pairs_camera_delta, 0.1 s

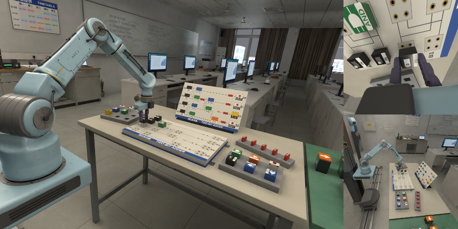R -143 14 1018, -7 95 31, -55 22 -80, 33. Base. Camera 415, 7 -95 -31

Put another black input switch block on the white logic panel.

position x=+0 y=+1 z=+0 grip=-33 | base forward=+0 left=+0 turn_left=+0.0
